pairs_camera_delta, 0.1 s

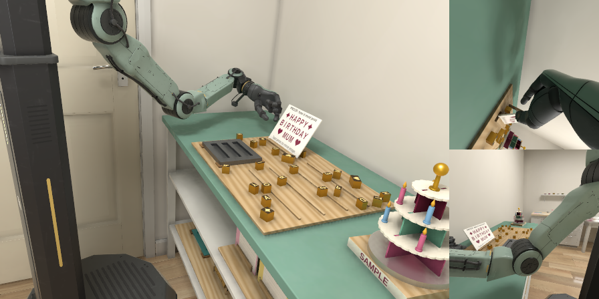R 184 -128 1341, 9 71 -70, 98 6 19, 9, tips 20 36 149, 21 75 150, 8 52 89, -13 49 80. Base. Camera 452, 6 -92 -38

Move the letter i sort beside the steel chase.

position x=+38 y=+21 z=-23 rotation rx=-0.3 ry=+4.7 rz=+3.1 grip=-1 thumb thumb_x=+0 thumb_y=+0 thumb_z=+0 index index_x=+0 index_y=+0 index_z=+0 middle middle_x=+0 middle_y=+0 middle_z=+0 ring ring_x=+0 ring_y=+0 ring_z=+0 | base forward=+0 left=+0 turn_left=+0.0
